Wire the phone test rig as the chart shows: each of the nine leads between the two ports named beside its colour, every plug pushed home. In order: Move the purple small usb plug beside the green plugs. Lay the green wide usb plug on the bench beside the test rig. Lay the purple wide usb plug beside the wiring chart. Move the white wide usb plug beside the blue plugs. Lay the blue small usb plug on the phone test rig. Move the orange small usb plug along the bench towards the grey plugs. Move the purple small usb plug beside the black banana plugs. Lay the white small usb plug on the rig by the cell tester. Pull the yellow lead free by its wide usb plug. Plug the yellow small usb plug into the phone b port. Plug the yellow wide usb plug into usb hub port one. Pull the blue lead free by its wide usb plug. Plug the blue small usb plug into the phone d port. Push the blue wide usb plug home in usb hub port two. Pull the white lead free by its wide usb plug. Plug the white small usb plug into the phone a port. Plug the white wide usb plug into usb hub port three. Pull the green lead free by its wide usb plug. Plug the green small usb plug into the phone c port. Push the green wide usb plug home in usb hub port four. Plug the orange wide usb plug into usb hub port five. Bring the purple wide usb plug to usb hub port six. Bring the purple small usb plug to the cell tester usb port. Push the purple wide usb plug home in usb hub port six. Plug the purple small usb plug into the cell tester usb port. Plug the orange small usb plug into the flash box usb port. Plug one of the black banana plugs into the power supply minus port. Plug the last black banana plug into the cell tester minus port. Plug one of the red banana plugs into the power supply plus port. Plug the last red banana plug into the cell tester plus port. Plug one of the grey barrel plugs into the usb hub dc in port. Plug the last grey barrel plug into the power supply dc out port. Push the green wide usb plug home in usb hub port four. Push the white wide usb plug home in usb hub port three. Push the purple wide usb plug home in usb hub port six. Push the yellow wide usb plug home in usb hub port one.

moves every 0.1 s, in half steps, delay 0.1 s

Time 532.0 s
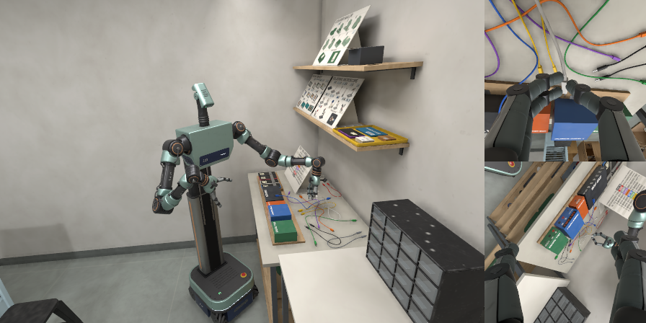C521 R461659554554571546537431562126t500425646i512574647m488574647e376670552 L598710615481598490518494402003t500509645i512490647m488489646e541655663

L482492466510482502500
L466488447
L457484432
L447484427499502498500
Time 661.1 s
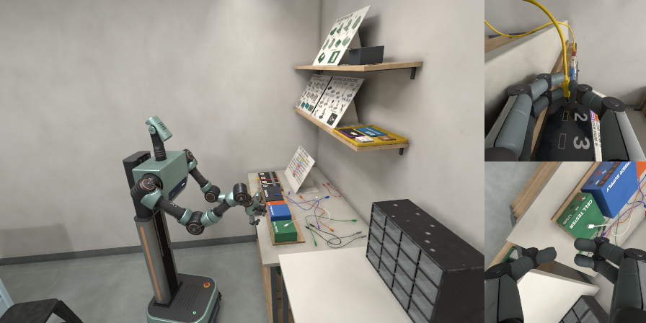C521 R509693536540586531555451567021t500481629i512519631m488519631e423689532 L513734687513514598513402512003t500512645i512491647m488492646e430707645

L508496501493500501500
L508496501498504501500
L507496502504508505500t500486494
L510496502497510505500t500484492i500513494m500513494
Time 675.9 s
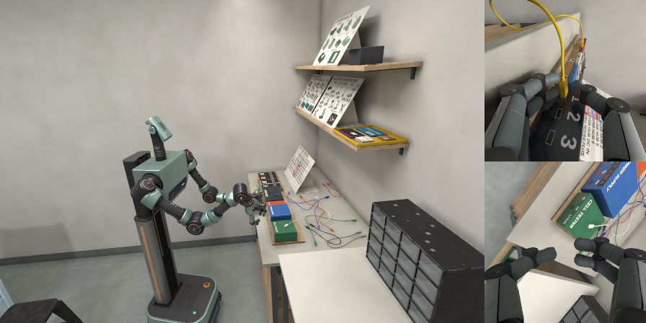C521 R509693536540586531555451567021t500481629i512519631m488519631e423689532 L514733687519526595509403525015t500516645i512484647m488484646e425710648

L494496505500524500500
L491498508500528500500
L492498509500528500500
L497498505500518500500
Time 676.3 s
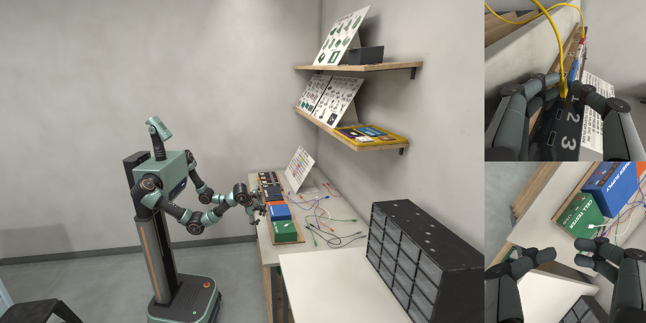C521 R509693536540586531555450567021t500481629i512519631m488519631e423689532 L514733688533526591513404523015t500516645i512484647m488484646e418713651

L498498501
hold
Lm500501500
hold
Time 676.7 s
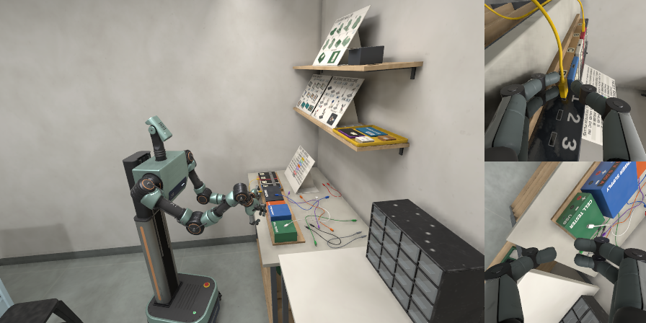C521 R509693536540586531555451567021t500481629i512519631m488519631e423689532 L514733689538526589514404523015t500516645i512484647m488484646e413715654

hold
Lt500496500i500505500m500505500
hold
Lt500496500i500505500m500499500
L497498500t500496500i500505500m500498500
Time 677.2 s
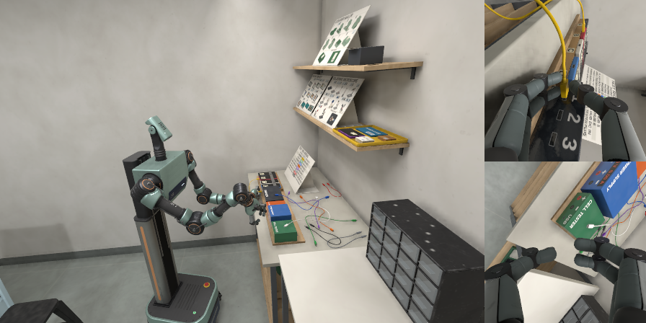C521 R509693536540586531555451567021t500481629i512519631m488519631e423689532 L514733689538526589514404523009t500513645i512488647m488487647e413715654

Lt500496501i500505500
Lt500496501i500500499
Lt500496498i500504498m500505498
Lt500489494i500511495m500511496
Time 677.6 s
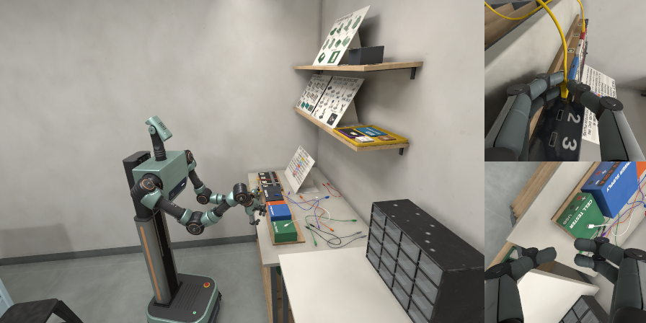C521 R509693536540586531555451567021t500481629i512519631m488519631e423689532 L513733689538526589514404522006t500510646i512489647m488485647e413715654

Lt500483490i500517493m500516494
Lt500482490i500517493m500515494
hold
hold
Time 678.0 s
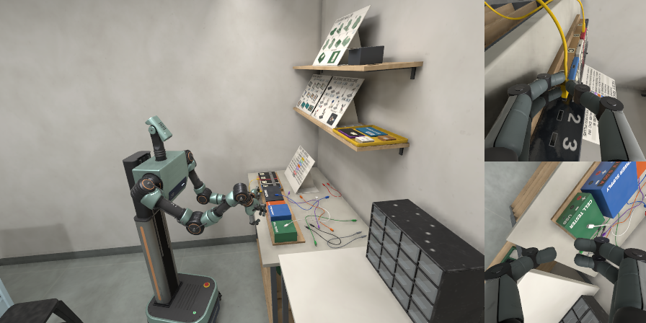C521 R509693536540586531555451567021t500481629i512519631m488519631e423689532 L513733689538526589514404523001t500509645i512492646m488488646e413715654

hold
Lt500485492i500513494m500512495
Lt500494496i500505497m500506498
Lt500504500i500496500m500499501
Lt500507501i500493500m500496501
Lt500508501i500492501
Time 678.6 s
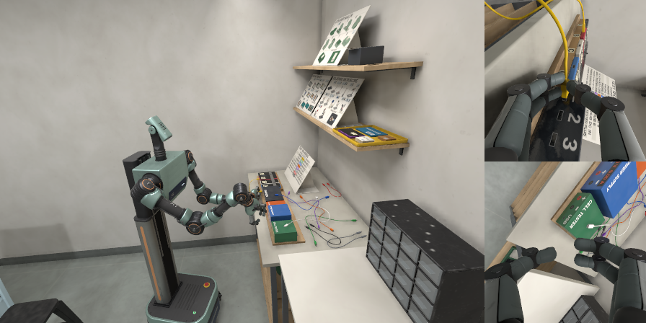C521 R509693536540586531555451567021t500481629i512519631m488519631e423689532 L513733689538526589514404523004t500510645i512491646m488488646e413715654

Li500495500m500497500
Lt500502500i500498500m500499500
hold
L498498501500504500500t500499500
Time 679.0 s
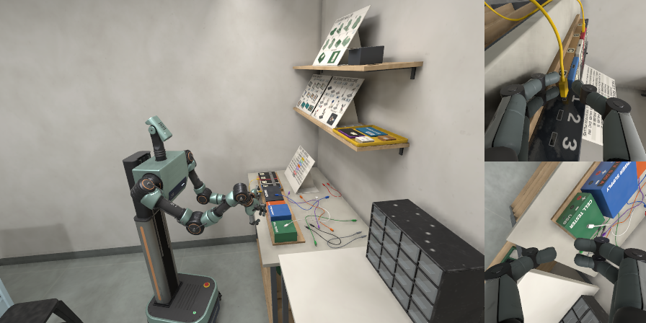C521 R509693536540586531555451567021t500481629i512519631m488519631e423689532 L514733689538526589514404522016t500518646i512484646m488484647e413715654

L497496505500512500500
L496496508500516500500
L498496510499518498500
L498498507500514500500
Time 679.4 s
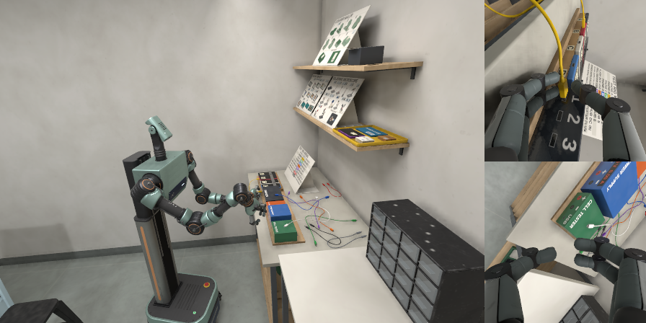C521 R509693536540586531555451567021t500481629i512519631m488519631e423689532 L514733690544526586516404522016t500517646i512484646m488484647e410715656

L497498503502508499500m500501500
L497498500
hold
hold
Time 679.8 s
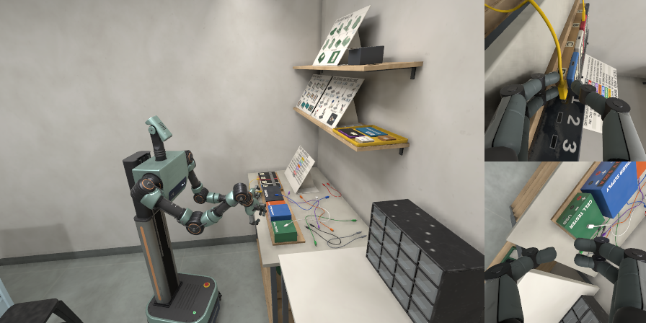C521 R509693536540586531555451567021t500481629i512519631m488519631e423689532 L514733690550526583517404520015t500517646i512484646m488484647e407716659

hold
Lt500495500i500505500m500506500
hold
Lt500495500i500505500m500501500
Lt500499499i500501499m500502499
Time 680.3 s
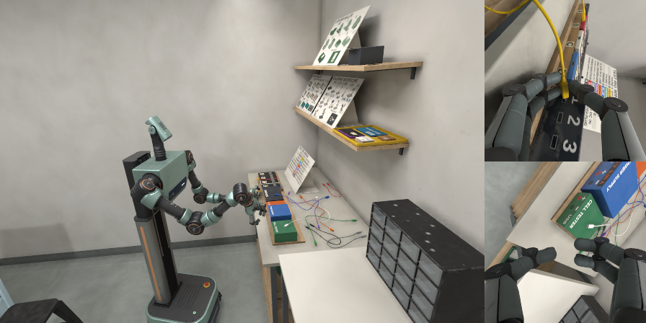C521 R509693536540586531555451567021t500481629i512519631m488519631e423689532 L514733690550526583517403520009t500514646i512487647m488488647e407716659

Lt500492496i500507497m500508497
Lt500485493i500512495m500514495
Lt500481491i500515494m500516493
hold
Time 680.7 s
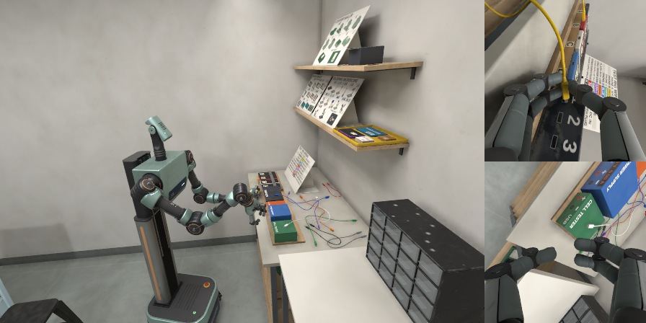C521 R509693536540586531555451567021t500481629i512519631m488519631e423689532 L514733690550526583517403520004t500510644i512489646m488490646e407716659

hold
hold
hold
hold
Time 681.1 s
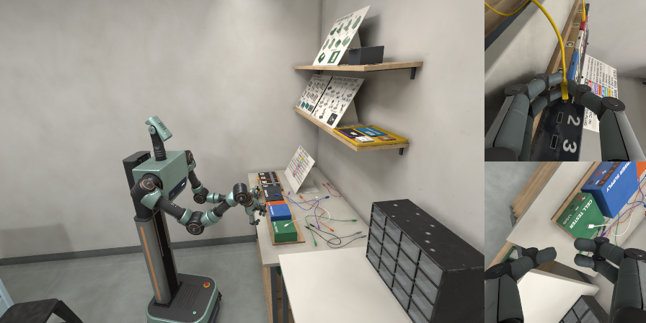C521 R509693536540586531555451567021t500481629i512519631m488519631e423689532 L514733690550526583517403520003t500509644i512489646m488490646e407716659

L499498496500488500500
L501498492500476500500
L504498489500468500500
L504498489500468500500
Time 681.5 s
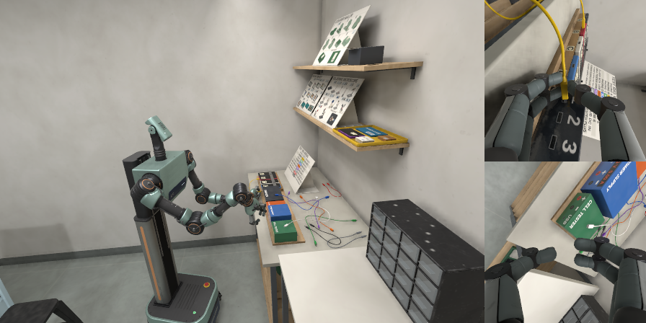C521 R509693536540586531555451567021t500481629i512519631m488519631e423689532 L514733690540526588514403522003t500509644i512489646m488490646e411715656

L502496490500470500500
L499496490498472501500
L499496493498482501500
hold
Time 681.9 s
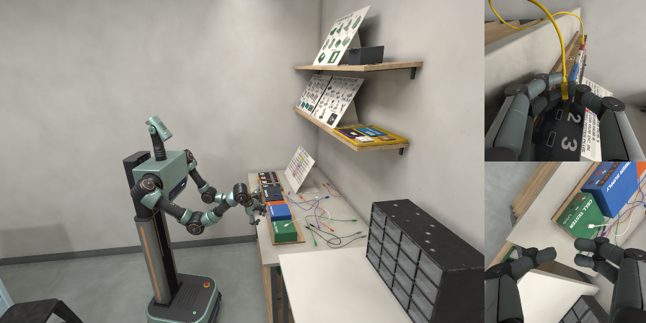C521 R509693536540586531555451567021t500481629i512519631m488519631e423689532 L514733688521526594510404525003t500509644i512489646m488490646e423711649

hold
hold
hold
L493498501500504500500
L487498500502508499500
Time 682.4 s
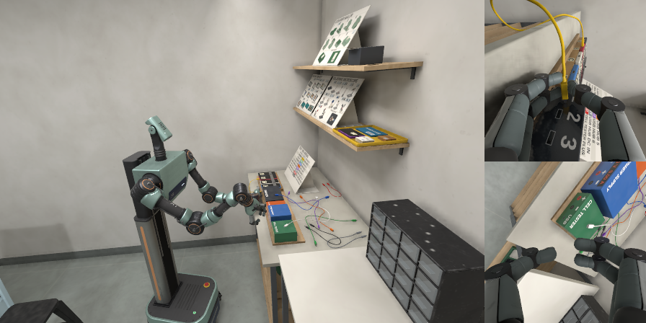C521 R509693536540586531555451567021t500481629i512519631m488519631e423689532 L514733688520527594510404525003t500509644i512489646m488490646e425710648

L483498501502510499500
L484498500499508498500
L489498499
L494498499500502500500
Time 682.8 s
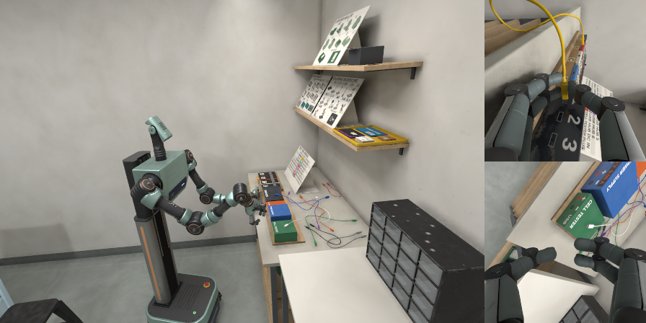C521 R509693536540586531555451567021t500481629i512519631m488519631e423689532 L512733688525526593510404524003t500509644i512489646m488490646e419713650

hold
hold
L487488500
L477480501
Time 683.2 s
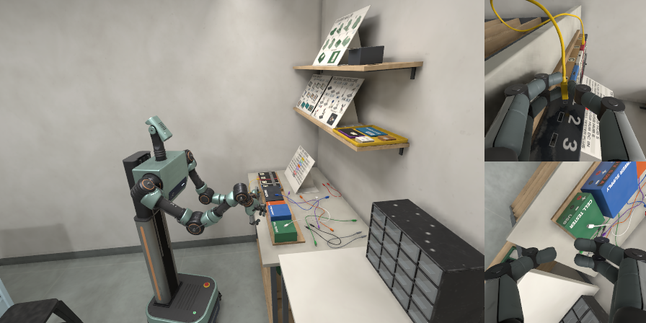C521 R509693536540586531555451567021t500481629i512519631m488519631e423689532 L511733688526526593511404524003t500509644i512489646m488490646e418713650

L470472504492500499500
L469466510480502498500
L473468517472504497500
L481474518467508498500
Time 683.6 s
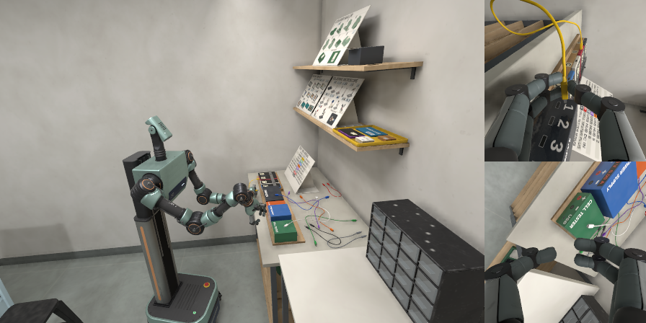C521 R509693536540586531555450567021t500481629i512519631m488519631e423689532 L506728688527533591510405531003t500509644i512489646m488490646e413715653

L490480516466510503500
L495486512465510505500
L499492506465512508500
L501498502468512511500
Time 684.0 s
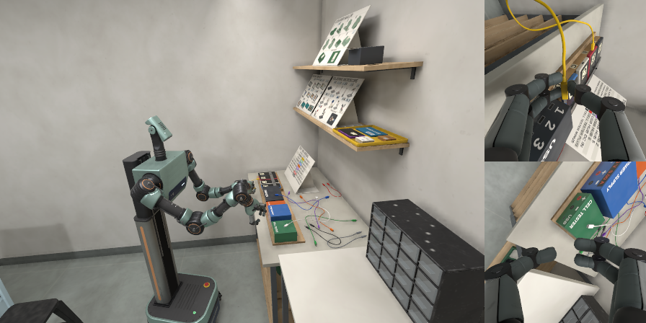C521 R509693536540586531555451567021t500481629i512519631m488519631e423689532 L504725692532553578514416552003t500509644i512489646m488490646e411714666

L503502500467512514500
L503504500467512517500
L502506499470510520500
L500508497471510521500
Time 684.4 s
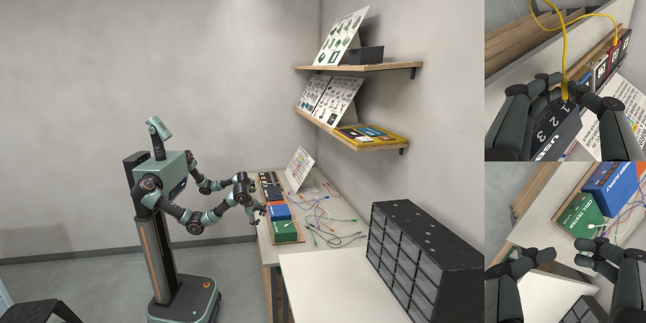C521 R509693536540586531555450567021t500481629i512519631m488519631e423689532 L505726691532573561527432568003t500509644i512489646m488490646e414708681

L501508494470508520500
L499508496470508520500
L501508494470506520500
L502510493468506521500
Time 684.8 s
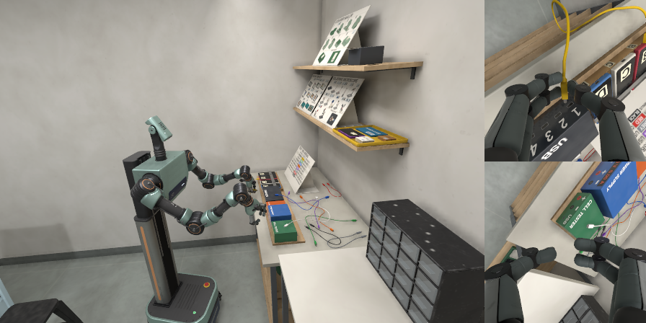C521 R509693536540586531555451567021t500481629i512519631m488519631e423689532 L505729690523588542540452578003t500509644i512489646m488490646e419701690

L505508491467504520500
L505508488466504515500
L509508482466504513500
L510508481466502510500
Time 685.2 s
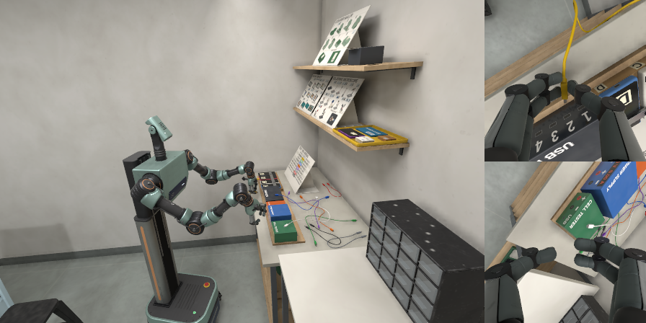C521 R509693537540586531555451567021t500481629i512519631m488519631e423689532 L506731688511597519548478585003t500509644i512489646m488490646e425695695

L510514484474502506500
L505520491485502504500
L502524493
L499524496497500500500
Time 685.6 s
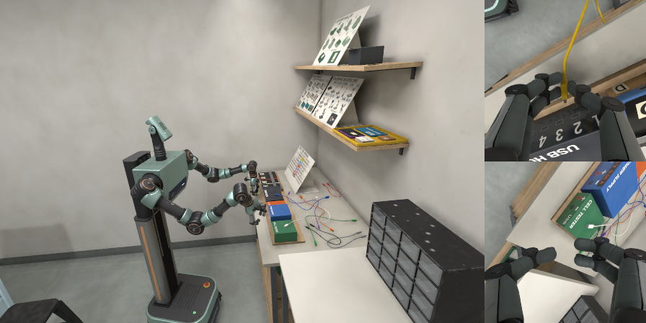C521 R509693537540586531555451567021t500481629i512519631m488519631e423689532 L508735685505600501550497587003t500509644i512489646m488490646e428693695

L496522498
L497518500
hold
hold
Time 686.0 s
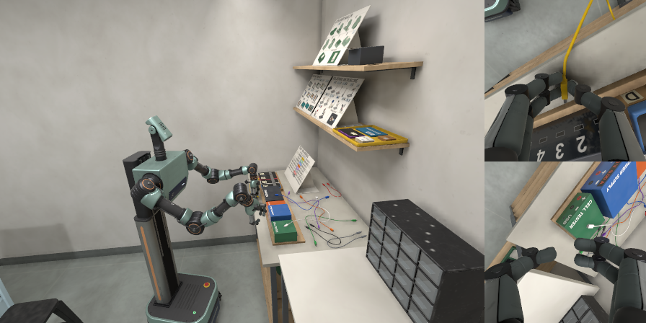C521 R509693537540586531555451567021t500481629i512519631m488519631e423689532 L508740684505600499550498587003t500509644i512489646m488490646e427694694

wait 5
Lt500484492
L496498498t500488494i500511495m500512495
Lt500497498i500504498m500504498
L499498498t500505501i500498500m500497500
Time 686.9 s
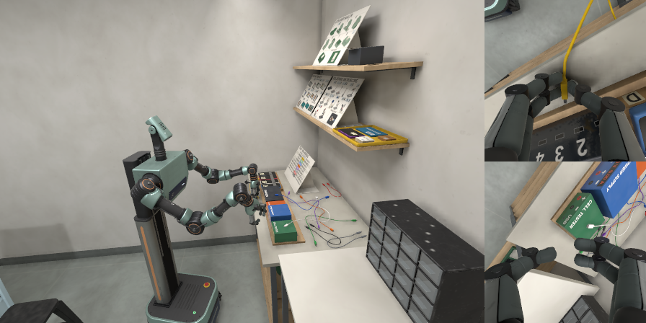C521 R509693537540586531555451567021t500481629i512519631m488519631e423689532 L508741684505600500550498587003t500509644i512489646m488490647e427695694

Lt500506501i500496500m500496500
Lt500506502m500496500
Lt500504501
Lt500501500m500499500
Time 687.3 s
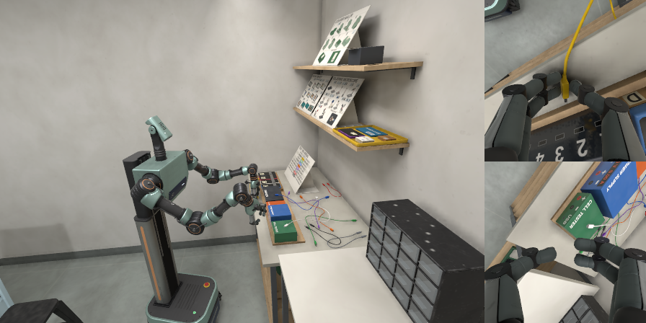C521 R509693537540586531555451567021t500481629i512519631m488519631e423689532 L509741684505600500550498587012t500515645i512486646m488486647e427695693

hold
L496496501492496496500
L496496501484492493500
L494496502477488491500
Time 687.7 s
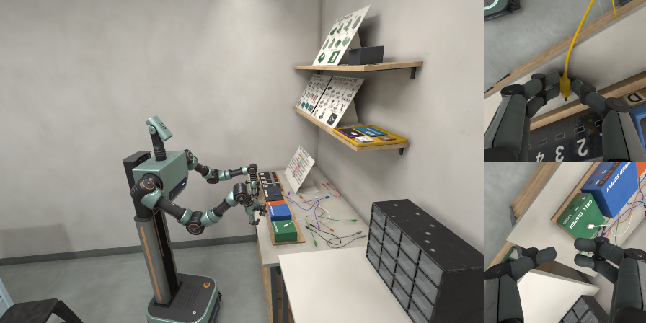C521 R509693536540586531555451567021t500481629i512519631m488519631e423689532 L508741684506600498549499587014t500516645i512485646m488485647e426694695

L496496501474488491500
L496496501474488491500
L497498500477488491500
L497500500484492493500
